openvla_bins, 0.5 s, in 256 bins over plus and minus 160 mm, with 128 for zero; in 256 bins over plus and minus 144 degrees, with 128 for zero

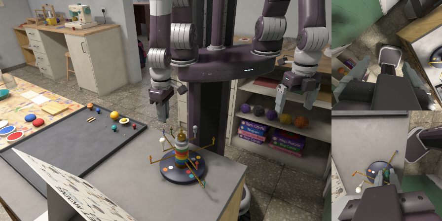R -8 22 836, 5 85 52, 45 -48 75, 19. L 431 -13 758, 6 85 52, -99 12 -9, 94. Base. Camera 621, -6 -86 -51

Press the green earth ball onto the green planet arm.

137 131 125 128 128 128 0 128 128 128 128 128 128 255 128 128 128
